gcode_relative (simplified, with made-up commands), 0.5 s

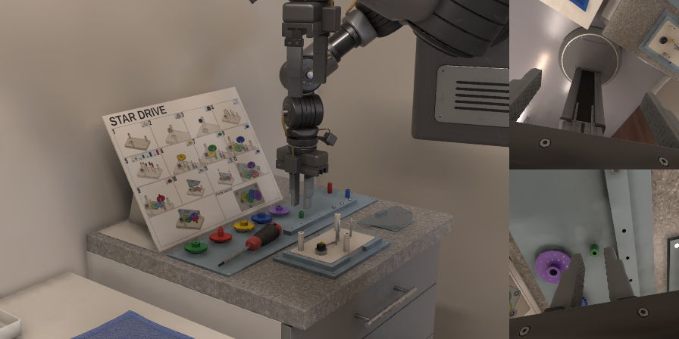R 467 -408 39, 0 0 -100, -96 29 0, 23. L 315 37 394, 0 0 -100, 0 -100 0, 110. Camera -27 1119 593, 35 -89 -29, -93 -37 0

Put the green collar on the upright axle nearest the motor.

T1 G91 G1 X-0.1 Y0.1 Z-12.0
